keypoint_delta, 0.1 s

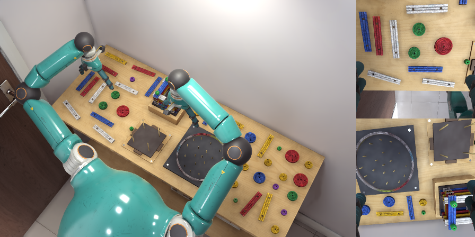R -21 1355 755, 0 100 0, -82 0 57, 126, tips 0 -75 146, 12 74 147, -12 74 147. L -364 1401 956, 0 100 0, 82 0 -57, 126, tips 0 75 145, 12 -74 147, -12 -74 147. Base. Camera 1612, -2 88 48, 100 2 0

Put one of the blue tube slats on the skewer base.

R500500500 L500500500499501501499501501 B503486517
